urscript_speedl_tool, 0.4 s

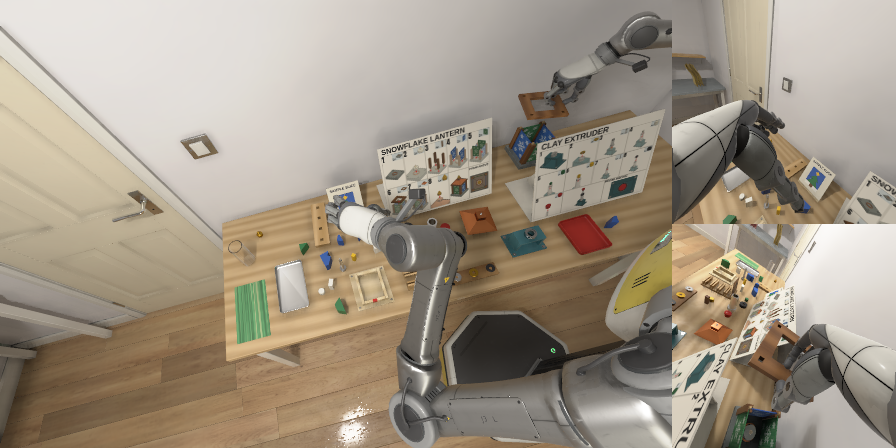R 606 745 817, 0 100 0, -100 0 6, 9, tips 17 34 122, 18 70 123, 7 48 67, -11 47 60. L -31 595 392, 6 72 69, 97 11 -21, 104, tips 9 10 133, 25 -112 135, 7 -113 135, -11 -113 131. Base. Camera 1853, -13 86 50, 99 15 0

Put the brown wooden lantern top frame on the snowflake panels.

speedl(in_tool([0.001, 0.000, 0.000, 0.00, 0.00, 0.00]), a=5) # right
rq_move(255) # right
set_thumb([0.000, 0.000, 0.000]) # right
set_index([0.000, 0.000, 0.000]) # right
set_middle([0.000, 0.000, 0.000]) # right
set_ring([0.000, 0.000, 0.000]) # right
speedl(in_tool([0.000, 0.001, -0.001, 0.00, 0.00, 0.00]), a=5) # left
rq_move(0) # left
set_thumb([0.000, 0.000, 0.000]) # left
set_index([0.000, 0.000, 0.000]) # left
set_middle([0.000, 0.000, 0.000]) # left
set_ring([0.000, 0.000, 0.000]) # left
set_base([-0.042, -0.068, -0.032])
